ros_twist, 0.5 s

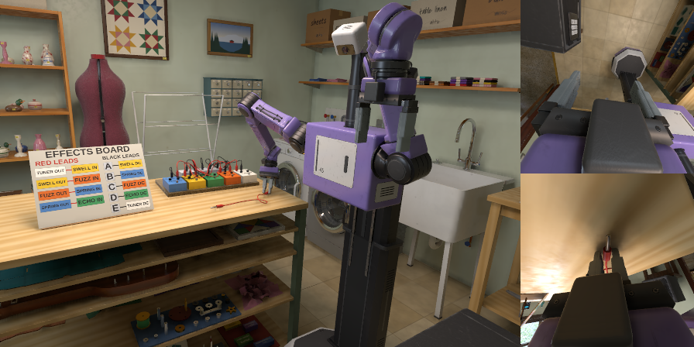R 58 -526 878, 34 35 -88, -72 70 0, 19. L 383 394 1304, 0 0 -100, 0 -100 0, 94. Base. Camera 947 855 1413, -50 -82 -26, -86 51 3

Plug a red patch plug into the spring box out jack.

right_twist: {linear: {x: 0.002, y: 0.000, z: 0.071}, angular: {x: 0.00, y: 0.00, z: 0.00}}
right_gripper: {position: 0.023}
left_twist: {linear: {x: 0.000, y: 0.000, z: 0.000}, angular: {x: 0.00, y: 0.00, z: 0.00}}
left_gripper: {position: 0.094}
cmd_vel: {linear: {x: 0.000, y: 0.000}, angular: {z: 0.000}}
